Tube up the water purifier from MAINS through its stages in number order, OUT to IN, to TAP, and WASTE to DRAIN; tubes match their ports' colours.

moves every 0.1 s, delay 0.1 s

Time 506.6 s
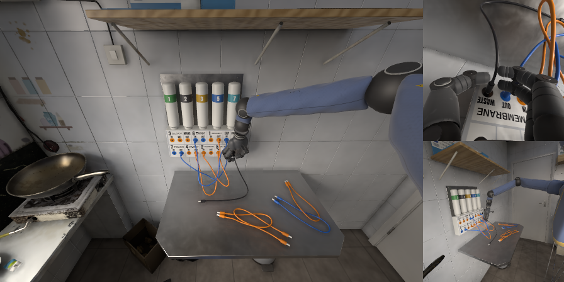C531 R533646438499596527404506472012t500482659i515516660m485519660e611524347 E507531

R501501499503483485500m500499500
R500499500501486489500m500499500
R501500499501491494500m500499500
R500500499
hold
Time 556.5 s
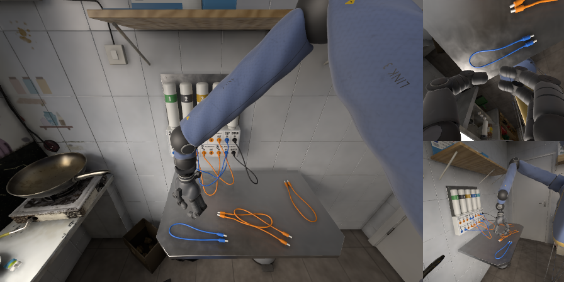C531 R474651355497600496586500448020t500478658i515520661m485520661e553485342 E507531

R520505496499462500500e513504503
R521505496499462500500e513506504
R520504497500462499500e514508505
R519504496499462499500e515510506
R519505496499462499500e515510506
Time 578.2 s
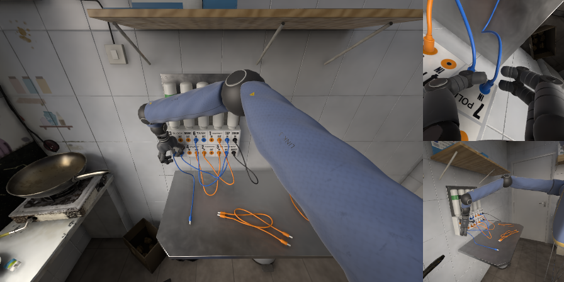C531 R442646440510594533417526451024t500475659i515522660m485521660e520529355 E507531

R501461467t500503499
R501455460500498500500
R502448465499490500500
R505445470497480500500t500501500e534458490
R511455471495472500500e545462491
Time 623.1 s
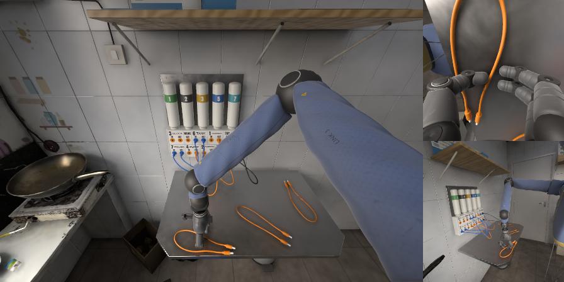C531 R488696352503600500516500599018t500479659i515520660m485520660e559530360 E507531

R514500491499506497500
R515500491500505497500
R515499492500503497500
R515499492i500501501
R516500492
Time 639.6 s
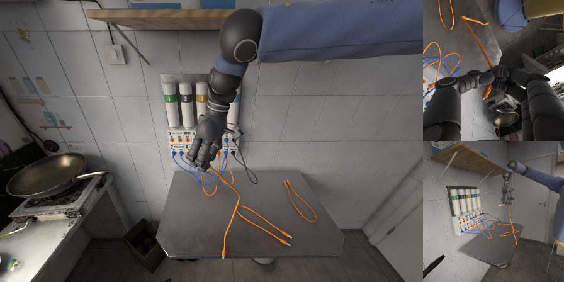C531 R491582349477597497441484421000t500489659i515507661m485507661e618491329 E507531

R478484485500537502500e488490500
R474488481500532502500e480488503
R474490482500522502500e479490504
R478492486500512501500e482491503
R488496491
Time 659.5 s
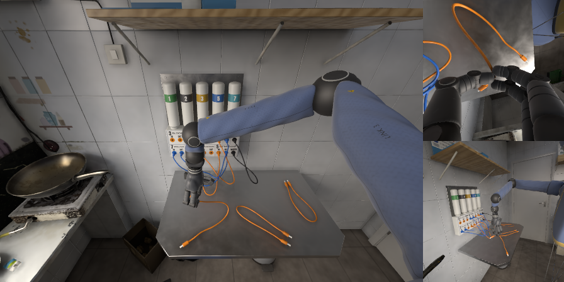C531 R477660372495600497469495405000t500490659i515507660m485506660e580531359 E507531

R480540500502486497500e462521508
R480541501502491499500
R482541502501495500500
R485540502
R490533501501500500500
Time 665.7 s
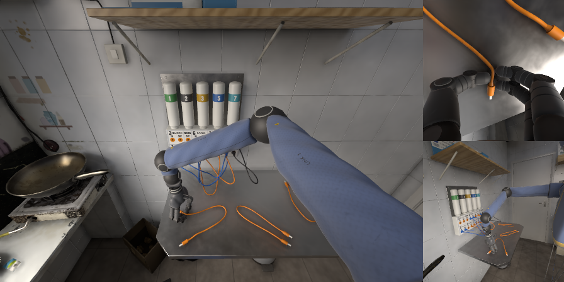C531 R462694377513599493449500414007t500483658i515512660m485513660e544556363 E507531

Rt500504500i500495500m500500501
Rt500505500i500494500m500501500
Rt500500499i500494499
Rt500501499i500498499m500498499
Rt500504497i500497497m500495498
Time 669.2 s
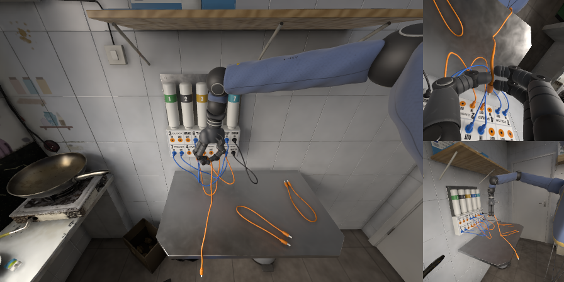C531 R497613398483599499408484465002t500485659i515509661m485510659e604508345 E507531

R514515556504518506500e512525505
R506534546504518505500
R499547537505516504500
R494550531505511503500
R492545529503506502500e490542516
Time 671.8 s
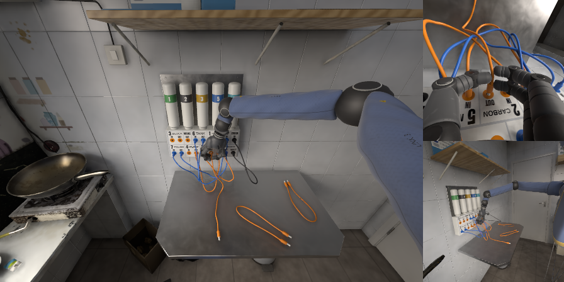C531 R497645436476595519403478489002t500485659i515509660m485510659e601536354 E507531

hold
hold
R499504501
R499505502
R498505503t500505497
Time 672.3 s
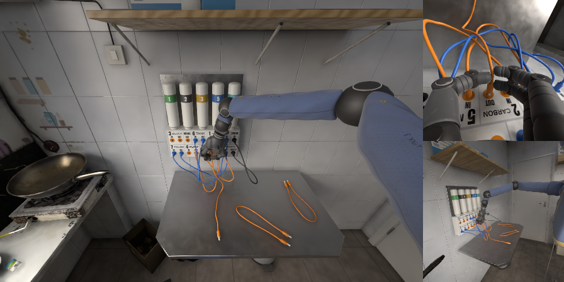C531 R497645436476595519403478489002t500485659i515509660m485510659e601536354 E507531

R497506504
R497506504t500505498
R497507504t500504498
R497507505
R497507506
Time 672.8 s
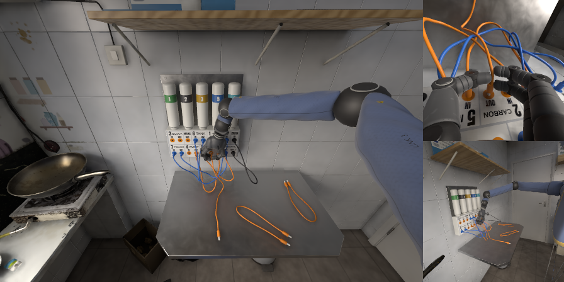C531 R497646438476595519403478490002t500485659i515509660m485511659e600537355 E507531

R498506506
R498505507t500505497
R498505507
R497505507t500505498
hold
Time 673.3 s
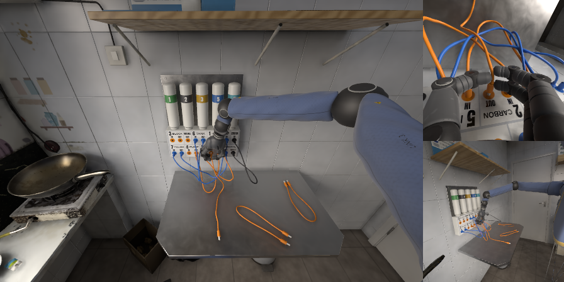C531 R497646439477595520403478490002t500485658i515508660m485512659e599538356 E507531

R498505507
hold
hold
hold
hold
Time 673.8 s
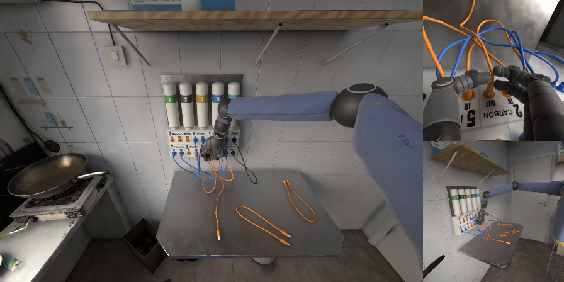C531 R497646439477595520403478490002t500486658i515508660m485512660e599538356 E507531

hold
R497506508
R497507509
R498505510
R498502510
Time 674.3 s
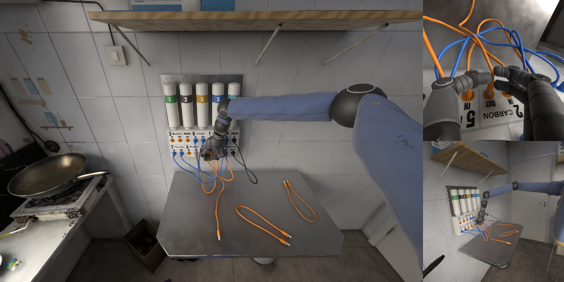C531 R497647439477595520403478490002t500486658i515508660m485512660e599538357 E507531

R498504511
R498505512
R498504513
R498504513
hold
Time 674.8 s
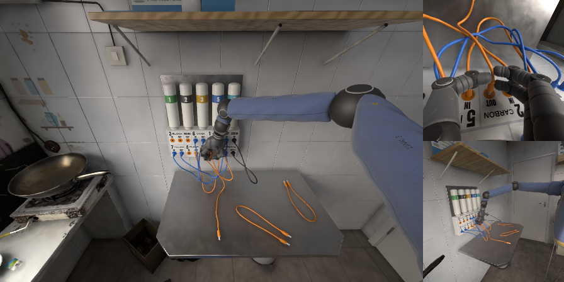C531 R497647441477595521403479491002t500486658i515508660m485512660e598539357 E507531

hold
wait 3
R498503511
R498503510
R498503508
R498503505
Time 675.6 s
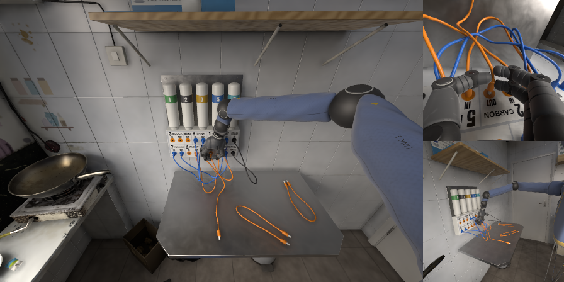C531 R497647441477595521403479491002t500485659i515508660m485512660e598539357 E507531

R498502502
R498502499e499499500
R498501496
R499500495
R499500495
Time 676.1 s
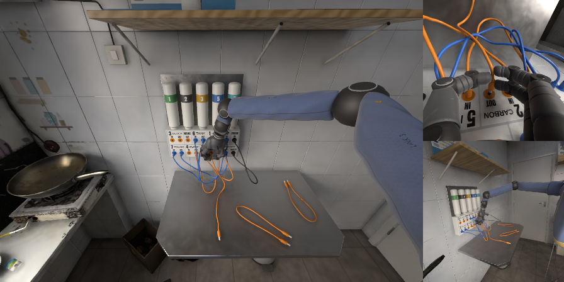C531 R497646438477595520403478491002t500486659i515508660m485512660e600537355 E507531

R499499495
hold
hold
hold
hold
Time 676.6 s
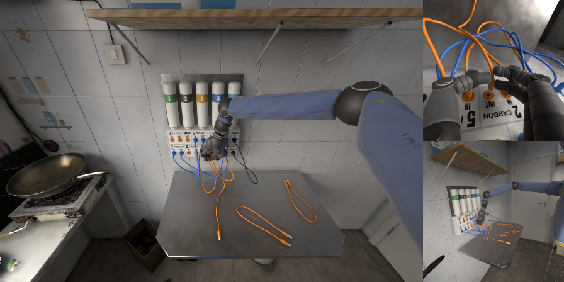C531 R497646436476595519403478489002t500486659i515508660m485512660e600536354 E507531

hold
R501496501
R504493502
hold
hold
R500496501
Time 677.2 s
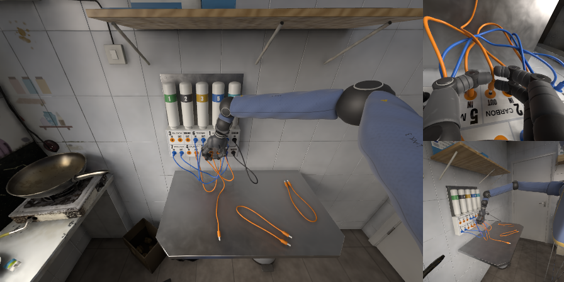C531 R498645436476595518403478489002t500486659i515508660m485512660e602536354 E507531

hold
hold
hold
R500494502
R500493503
R500493503
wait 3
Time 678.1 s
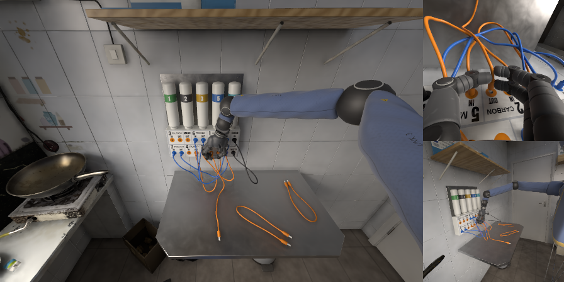C531 R499644437476595518403478489001t500486659i515508660m485512661e601535354 E507531

R499495501499500500500
hold
hold
hold
hold
R497494503
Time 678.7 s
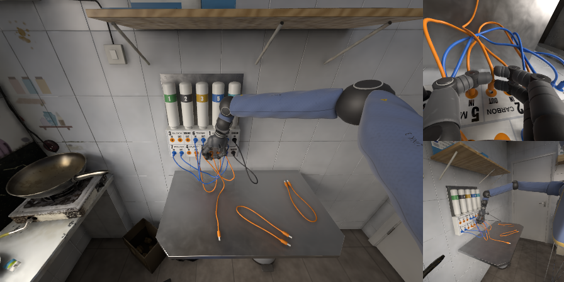C531 R499644437477595518403478490001t500486659i515508660m485512661e601535354 E507531

R496494504
R496495504
hold
R497494502
hold
hold
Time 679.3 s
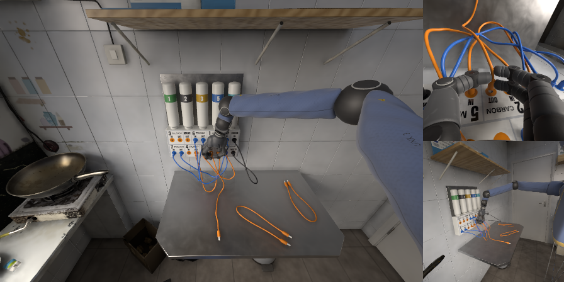C531 R498644438477595519403478490002t500486659i515508660m485512661e600535354 E507531

R496494502
R495494502
hold
R496494502
R496494502
hold
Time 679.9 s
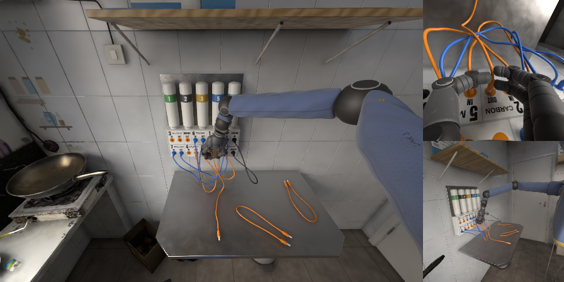C531 R498644438477595519403478490002t500485659i515508660m485511660e600535354 E507531

hold
R496494502
hold
R495495503
hold
R496496504
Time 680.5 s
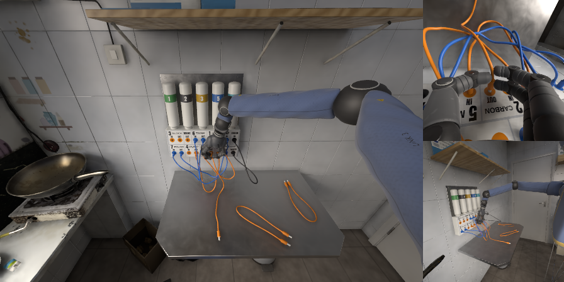C531 R497644438477595519403478490002t500485659i515508660m485511660e599536354 E507531

R496496504
R496497505
R496497506
R496497506
R496497506
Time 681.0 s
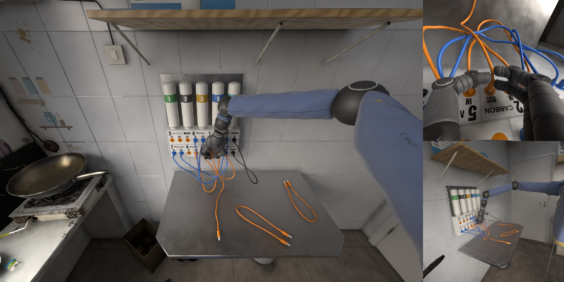C531 R497645439477595519403479490002t500485659i515508660m485511660e599536355 E507531

R495497507
hold
hold
R496498506
hold
hold
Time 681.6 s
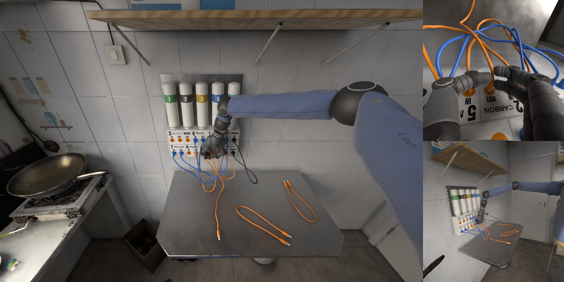C531 R497645440477595520403478490002t500485659i515508660m485511660e598536356 E507531

hold
R496499507
R496500509
R496498510
R496496511
R496497512
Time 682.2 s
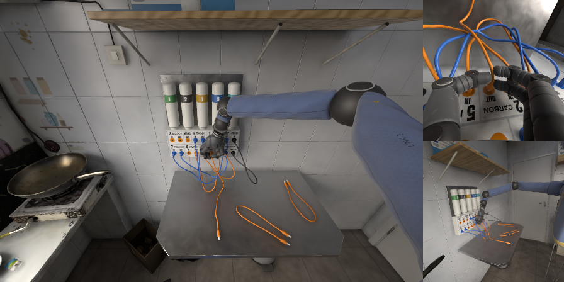C531 R497645441477595520403478491001t500486659i515508660m485511660e598537356 E507531

R497499513
hold
R498498514
hold
hold
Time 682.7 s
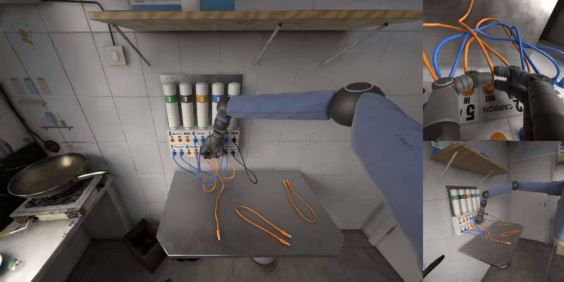C531 R496645442477595521403479491001t500486659i515509660m485511660e597537357 E507531

hold
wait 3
R497497512
R497497511
Rt500503499i500499499m500499499
Rt500499500i500504500m500503500
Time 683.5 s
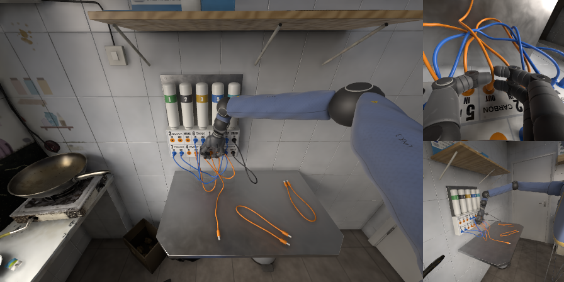C531 R496645442477595521403479491001t500486659i515509660m485511660e597537357 E507531

Rt500497500i500507500m500505500
Rt500497500i500506500m500505500
R498497511t500496500i500505500m500505500
Ri500502500m500505501
Rt500496501
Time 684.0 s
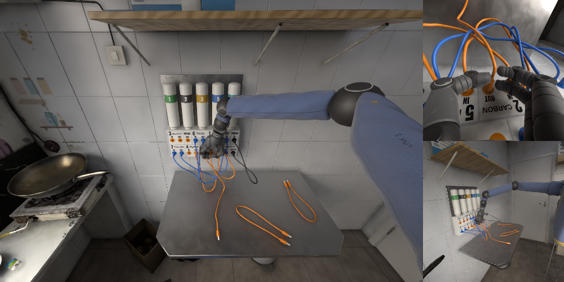C531 R496645442477595521403479491008t500485658i515516660m485514660e597537357 E507531

R499497510497497500500i500499500m500504501
R500499506500495493500t500496502
R501501502502492485500t500495502e467480505
R501503497504488480500
R501503493504485476500t500492503m500501500
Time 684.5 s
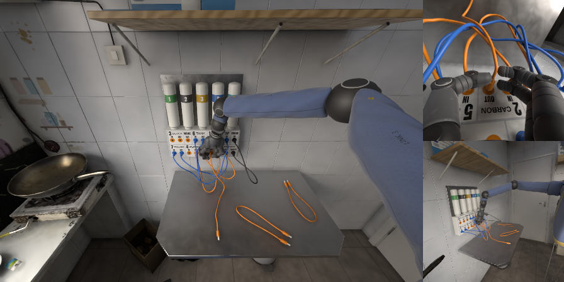C531 R497646441485596524402488487008t500486657i515516660m485518660e592533357 E507531

R502502494504481477500t500491504
R503501495502478480500t500491504m500500499e460479502
R503501496501480484500t500494503m500500501
R502501497500484488500
R500501499499490492500t500499500m500502501
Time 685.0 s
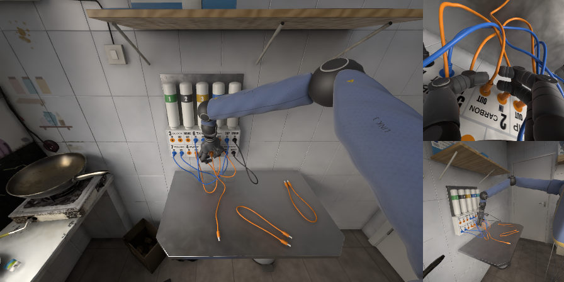C531 R499647438506594532412520457015t500479660i515516660m485517659e578521356 E507531

Rt500504498i500498499m500500499
Rt500506497i500496498m500498499
R497501500499498496500
hold
Rt500501500
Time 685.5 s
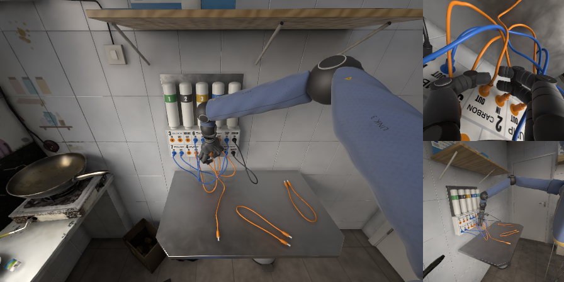C531 R499647439507594533415523452008t500484657i515515659m485516658e577521356 E507531

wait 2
Ri500498500
R497500499t500502499i500497499m500498500
R496499499t500508496i500491496m500493498
Rt500515491i500486492m500487494
R496499502t500516490i500485492m500486493
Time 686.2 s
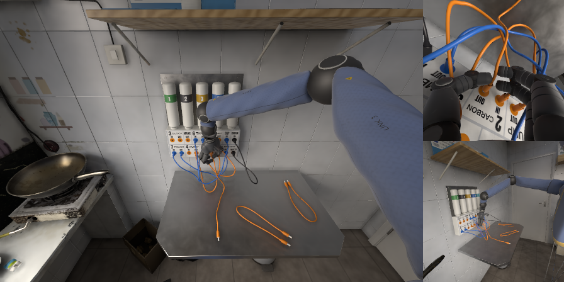C531 R499647439507594533415523452004t500487656i515513659m485515658e577521356 E507531

R496500505t500515492i500487494m500487495
R496500508i500488495m500488495
R496500510i500488495
R496500511t500513492i500487494m500486494
R497500512i500486493
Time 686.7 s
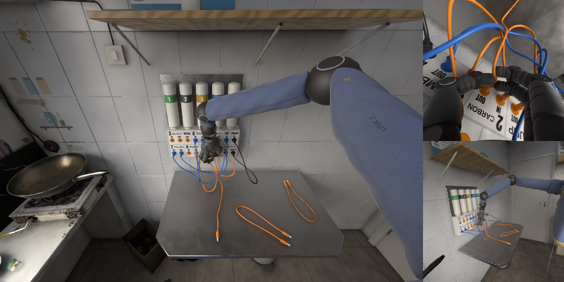C531 R499647440507594533416523451000t500493654i515509657m485512657e576522358 E507531

R498500514
R498500514m500485494
R499500514
R500500514
hold
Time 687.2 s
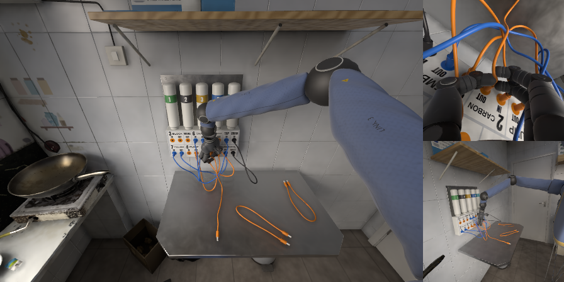C531 R499647442507593535416525451000t500494654i515508657m485513657e576522359 E507531

hold
Rt500512492
hold
hold
R496499512
R495499512
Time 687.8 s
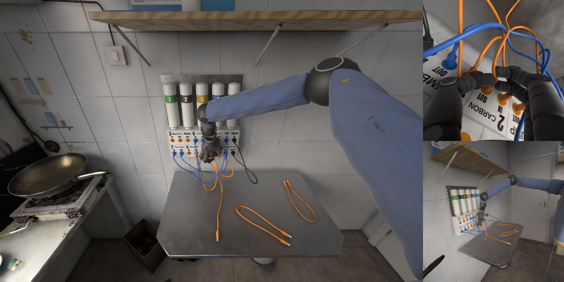C531 R499647443507593536417526451000t500494654i515508657m485513658e576522358 E507531

R496498513
R498498514
R499499514
R499500514
R498500515
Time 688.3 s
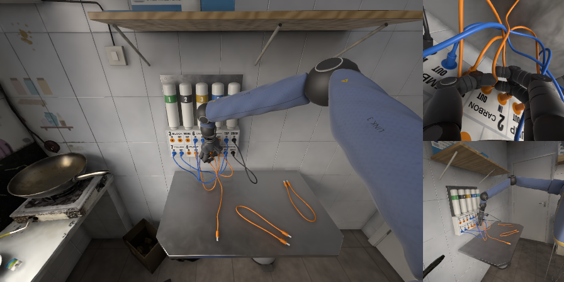C531 R499647443507593537417526451000t500494654i515508657m485513658e576523359 E507531

R497501515
R497500515
R497499516
hold
hold
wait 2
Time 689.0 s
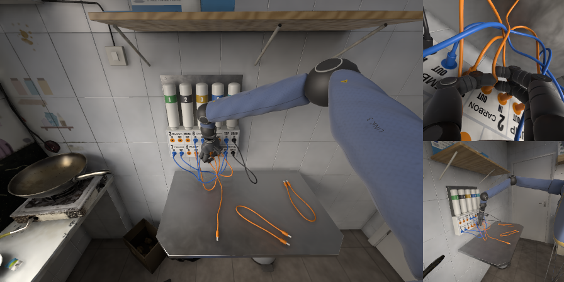C531 R499647444507593537417526451000t500494654i515508657m485513658e575523359 E507531

hold
R497499507
R498500500t500512493
R498500499t500506496i500492496m500490496
Rt500494501i500504500m500501500
R497500501t500485505i500511502m500508502
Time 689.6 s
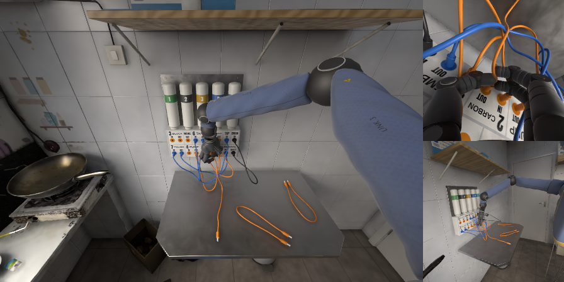C531 R499647441507593536416525451000t500493655i515508658m485512658e577522357 E507531

Rt500485504i500513502m500509502
Rt500486504i500511501m500508502
Rt500487504i500506501m500507502
Ri500501500
R498498501t500490503i500498500m500506502
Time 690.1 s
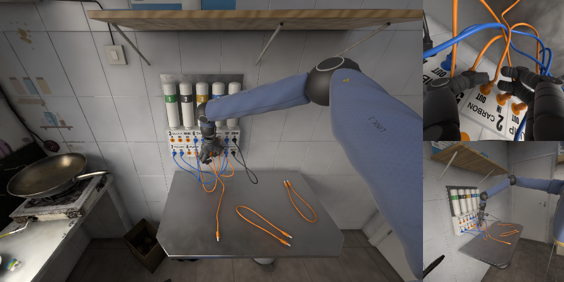C531 R499647441508593535416525452019t500479657i515523660m485519659e576522357 E507531

R498488493t500492503e491490498
R499474482m500506502
R498458470t500496502
R497446461497498498500t500498501m500499500
R498442462497490498500t500501500m500497499e514462482
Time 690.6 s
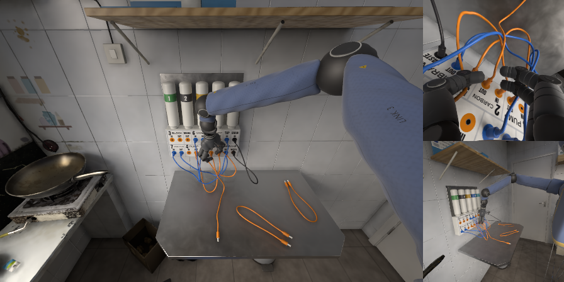C531 R499633429508594533416524451029t500471661i515521660m485524661e581510351 E507531

R500442468496481499500t500503499m500496499e523462478
R502453467495472500500t500505498e534470477
R503467461494465500500t500505498e541480478
R505481454494462500500t500504499e543488479
R504491450495462500500e540494481
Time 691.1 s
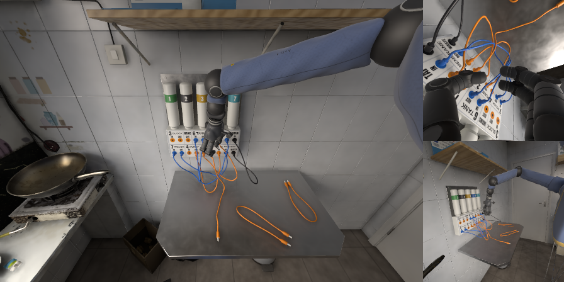C531 R501613413494596528447521418022t500476659i515521660m485521660e595496342 E507531

R503497448495462500500e535497483
R502499448494463499500e528498486
R503503448494462498500e523499489
R503508450495462498500e517500492
R502518453495462498500e509503497
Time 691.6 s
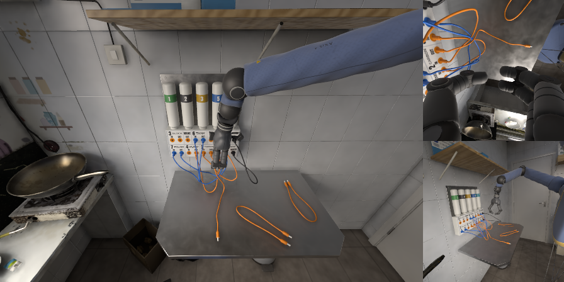C531 R503613386482598512512514402020t500477659i515521660m485521660e611493333 E507531

R502527458496462497500e501507503
R501535464496462497500e493509509
R501539470497463496500
R501542473498463496500
R500543473499463496500
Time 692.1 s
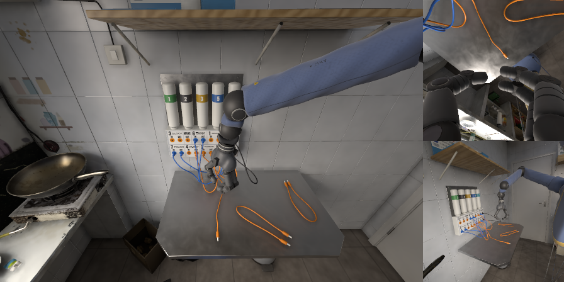C531 R504630367486599495573507432020t500477659i515521660m485521660e609495335 E507531

R500543473499463496500e472511518
R501545473500464496500e468511518
R501548473501471497500e472518519
R501550473501479498500e478526519
R501541483501489499500
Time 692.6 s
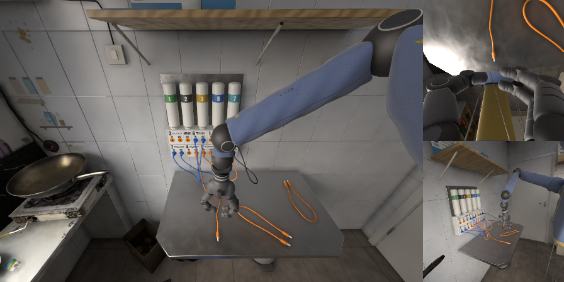C531 R506655353498599490599501486020t500477659i515521660m485521660e595502345 E507531

R500530492
R499514498500500500500
hold
hold
hold
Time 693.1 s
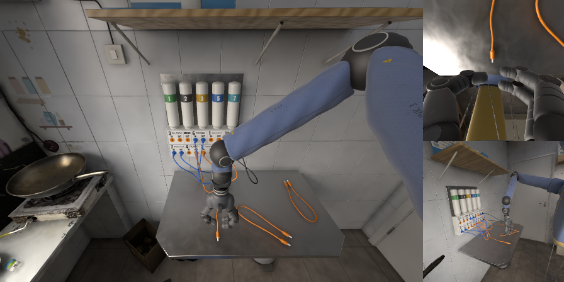C531 R506666350499599490600500492020t500477659i515521660m485521660e590510350 E507531

hold
hold
R499513507
R498526514501499500500
R498534518501498500500e489526512
R498535519501497499500e489527512
